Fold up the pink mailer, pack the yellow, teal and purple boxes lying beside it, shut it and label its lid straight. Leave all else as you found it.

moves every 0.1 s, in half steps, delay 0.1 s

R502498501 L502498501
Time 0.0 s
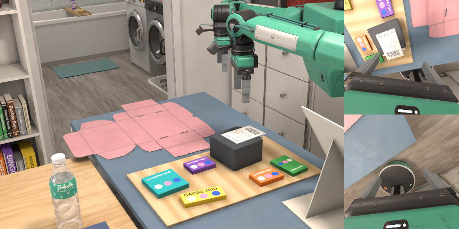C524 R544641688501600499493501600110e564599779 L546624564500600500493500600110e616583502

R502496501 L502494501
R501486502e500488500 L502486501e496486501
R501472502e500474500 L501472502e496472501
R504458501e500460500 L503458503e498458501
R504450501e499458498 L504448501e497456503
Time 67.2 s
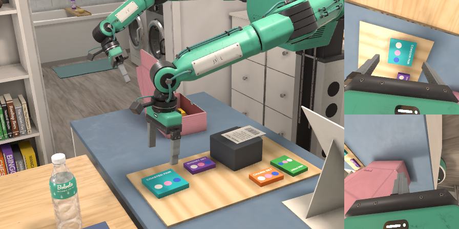C524 R450642654541583461479550584000e480568750 L486646514491599495449499586110e578565540

hold
hold
hold
L503536502
L506572502498500499500
L506586502
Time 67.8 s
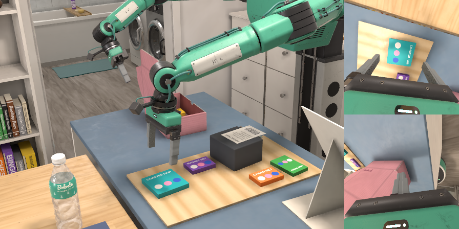C524 R450642655541583461479550584000e480568750 L486653514491600495449500586110e577569541

L504576501e477546520
L503566502
L503552502499500502474
L503528502
L503508502
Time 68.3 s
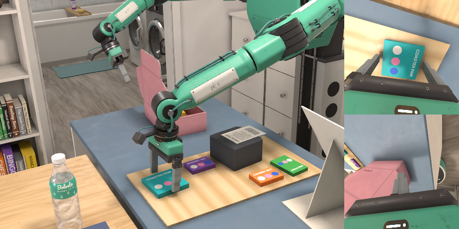C524 R450642655541583461479550584000e480568750 L486669514491599494448500586096e574578544

L503504502
hold
hold
L503496502
L503454502
L502402504
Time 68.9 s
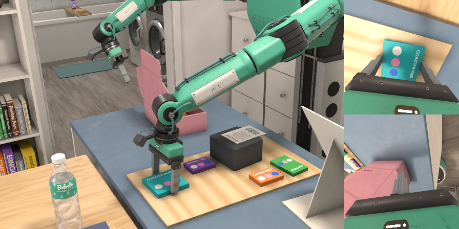C524 R450642654541583461479550584000e480568750 L486663514491599494448500586096e575576543

L504370508e518426483
L513374523e522426484
L529408555501502498500e537436481
L547448589501504498500e548448477
L557476612501504498500e551458479
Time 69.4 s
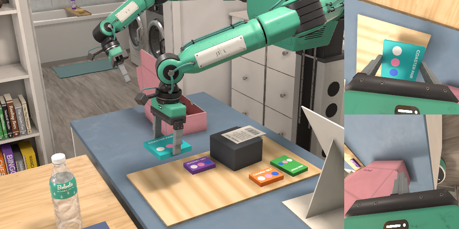C524 R450642655541583461479550584000e480568750 L491641525491599494450501586096e586557536

L561490620501504498500e542468485
L562498623501504498500e534480488
L562498623503506500500e526482492
L562498623e518482496
L557498622501504498500
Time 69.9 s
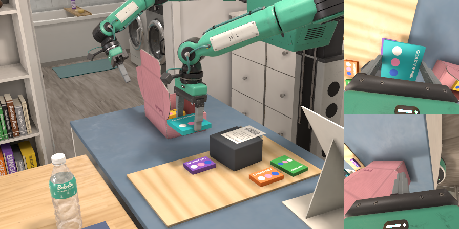C524 R450642654541583461479550584000e480569750 L510640559491599495453500588096e596550532

L544498627500506500500
L523498631500506500500
L492498628501506498500e425490535
L465500624e404492550
L445498624500504500500e391500563
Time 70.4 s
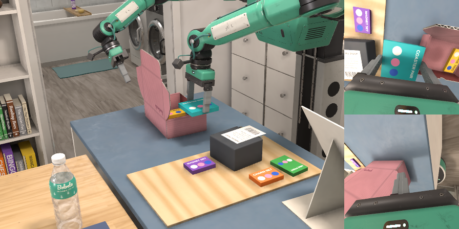C524 R450642654541583461479550584000e480568750 L511640589491599495457500590096e584547539

L440500620500506500500e395506568
L441510613e404512570
L448530601502504501500e411528570
L466564567e435544551
L486594532500502503500
